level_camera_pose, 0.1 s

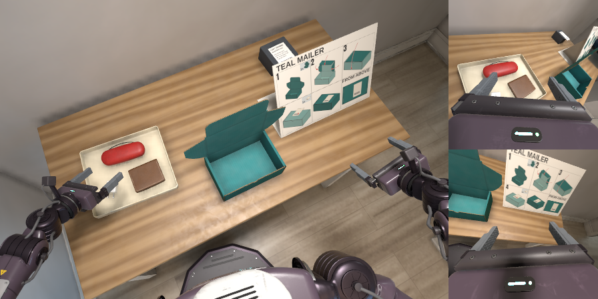R 403 722 279, -21 67 72, 80 -30 52, 110. L -359 831 257, 36 51 78, 92 -32 -22, 110. Base. Camera 1025, 0 93 38, 100 0 0
R601681320479567572580470552110 L410708314536551578592468478110 B500500500

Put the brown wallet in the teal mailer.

L412713315544554572590475465110
